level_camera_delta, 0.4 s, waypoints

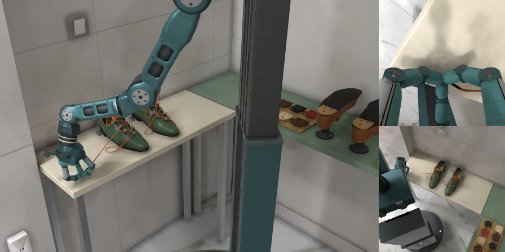R -386 916 1273, 18 96 22, 56 -28 78, 0, tips 0 -7 137, 8 5 138, -7 4 138. Base. Camera 934, -1 49 87, 100 1 0

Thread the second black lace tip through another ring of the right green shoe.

R510503499487527512500t500503498i494496495m507496495 B500500500
